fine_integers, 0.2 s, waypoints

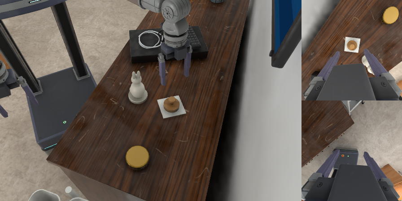R 599 -80 175, 0 0 -100, 0 -100 0, 80. L 708 412 177, 14 0 -99, 0 -100 0, 80. Camera 1147 98 747, -54 27 -80, 45 89 0
59911,-7993,17466,31407,-1,-19,8000,70800,41191,17673,-31329,15,-2185,7980

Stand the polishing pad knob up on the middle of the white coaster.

59967,-8014,17676,31412,0,-11,8000,70827,41185,17878,-31329,17,-2173,7980
